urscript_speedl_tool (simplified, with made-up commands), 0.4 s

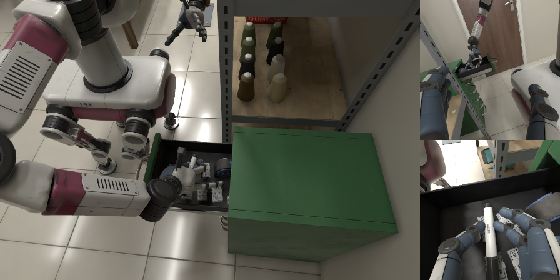R -103 706 339, 22 71 67, 96 -3 -28, 11, tips 0 -16 147, 23 24 147, 0 13 147, -23 103 128. L -131 593 813, -23 7 -97, -90 37 24, 126, tips 0 76 145, 23 -74 147, 0 -74 147, -23 -74 147. Camera 747, -5 85 53, 100 6 0

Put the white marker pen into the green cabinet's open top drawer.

right: speedl(in_tool([-0.017, 0.000, 0.018, 0.00, 0.00, 0.00]), a=5)
right: rq_move(255)
right: set_thumb([0.000, 0.000, 0.000])
right: set_index([0.000, 0.000, 0.000])
right: set_middle([0.000, 0.000, 0.000])
right: set_ring([0.000, 0.000, 0.000])
left: speedl(in_tool([0.000, 0.000, 0.000, 0.00, 0.00, 0.00]), a=5)
left: rq_move(0)
left: set_thumb([0.000, 0.000, 0.000])
left: set_index([0.000, 0.000, 0.000])
left: set_middle([0.000, 0.000, 0.000])
left: set_ring([0.000, 0.000, 0.000])
